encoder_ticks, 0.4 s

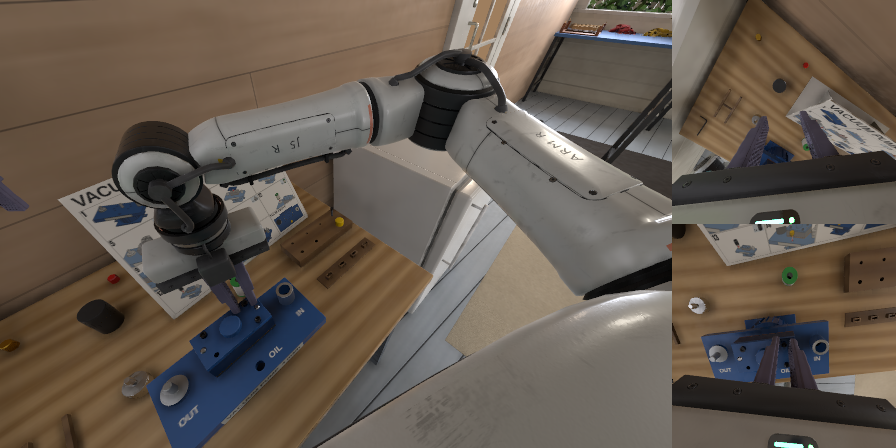R joints 98 9 -94 99 -83 87 84, 382 26 933, 0 0 -100, 10 -100 0, 17. L joints 116 38 -99 70 -73 103 -83, 540 282 1087, 0 0 -100, 91 -41 0, 54. Torso joints 341. Base. Camera 143 -34 1312, 63 -29 -72, -42 -91 0
3162,2155,983,3174,1106,3034,2998,17,3362,2485,917,2841,1213,3220,1106,54,341,0,0,2048

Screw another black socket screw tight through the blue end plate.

3149,2157,996,3175,1095,3046,2659,17,3362,2485,917,2841,1213,3220,1106,54,341,0,0,2048
